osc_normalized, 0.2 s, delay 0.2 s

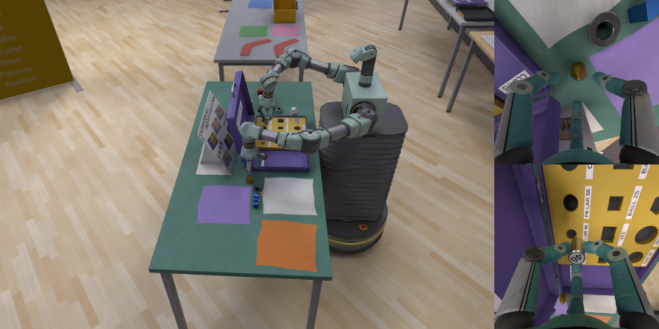R 534 -1 135, 4 1 -100, -86 50 -3, 20, tips 0 -18 146, 16 9 147, -15 9 146. L 607 375 91, 0 -1 -100, 2 100 -1, 58, tips 0 37 147, 32 -19 147, -32 -19 147. Base. Camera 485 1786 1354, 7 -75 -66, -100 -7 -4

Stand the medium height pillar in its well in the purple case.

[0.027, 0.022, -0.086, 0.000, 0.000, 0.000, 0.93, 0.000, 0.000, 0.000, 0.000, 0.000, 0.000, 0.000, 0.000, 0.000, 0.000, 0.000, 0.000, 0.000, 0.000, 0.000, 0.19, 0.000, 0.000, 0.000, 0.000, 0.000, 0.000, 0.000, 0.000, 0.000, 0.000, 0.000, 0.000]
